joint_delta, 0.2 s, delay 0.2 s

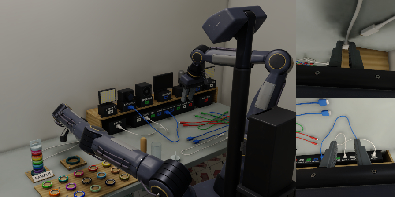R joints -11 -2 10 100 -25 73 23, 407 -200 1049, 31 0 -95, 0 100 0, 32. L joints 12 76 49 22 -27 79 -77, 728 122 832, 15 -65 -75, 98 22 0, 12. Torso joints 398. Base. Camera -691 889 1593, 74 -58 -34, -62 -79 0

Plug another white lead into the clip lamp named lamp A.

R500500500498500502500500 L422374435553417551724488 T499 B500500500
